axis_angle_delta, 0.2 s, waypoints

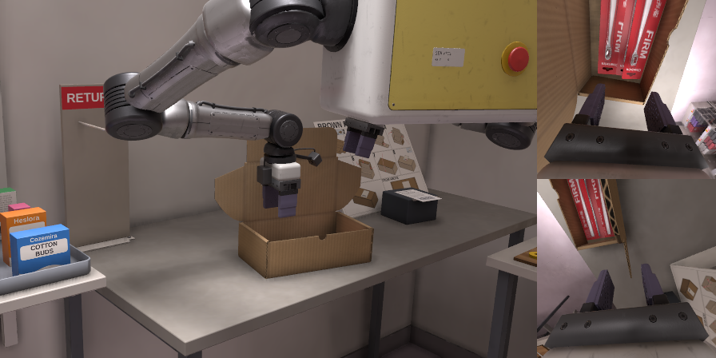R 520 -164 238, 0 24 -97, 99 11 2, 44. L 398 85 143, 2 -3 -100, -99 -12 -2, 62. Base. Camera -763 542 496, 91 -34 -23, -34 -94 4

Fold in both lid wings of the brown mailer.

right position: 0.0 0.0 0.0
left position: 0.0 3.6 4.1; rotation: -0.98 -0.22 0.00 3.6; gripper: 4.4
base: -0.1 0.0 0.0
